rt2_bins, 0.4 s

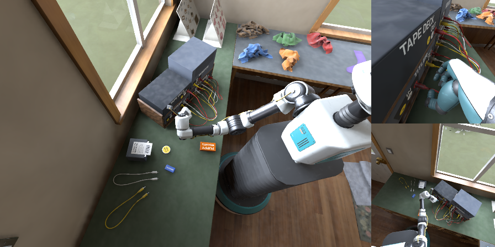R 515 -410 85, 31 -34 -89, -76 -66 -1, 11, tips 17 28 106, 18 66 108, 7 43 74, -10 40 66, -21 39 59. Base. Camera 624 174 1054, -12 -46 -88, -98 20 3

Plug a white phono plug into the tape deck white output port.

0 135 147 151 132 134 171 225 128 128 128 128 128 128 128 128 128 128 128 128 128 128 128 128 128 128
